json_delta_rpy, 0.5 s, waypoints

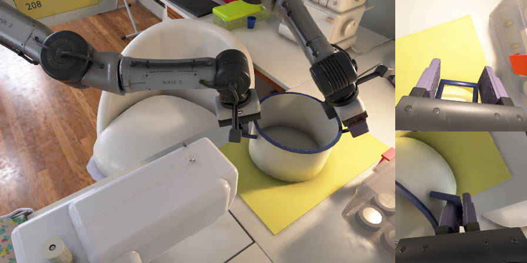R 576 225 874, 9 19 -98, -49 -85 -21, 10. L 714 467 885, 28 49 -82, 87 -50 0, 62. Base. Camera 939 -149 1397, -57 39 -72, 56 83 0

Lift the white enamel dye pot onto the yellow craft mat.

{"right": {"position": {"x": 1.3, "y": 0.8, "z": -3.5}, "rotation": {"roll": -0.1, "pitch": -0.3, "yaw": 0.1}, "grip": 0.00}, "left": {"position": {"x": 0.2, "y": 0.4, "z": -3.7}, "rotation": {"roll": 0.1, "pitch": 0.3, "yaw": 0.0}, "grip": 0.56}}
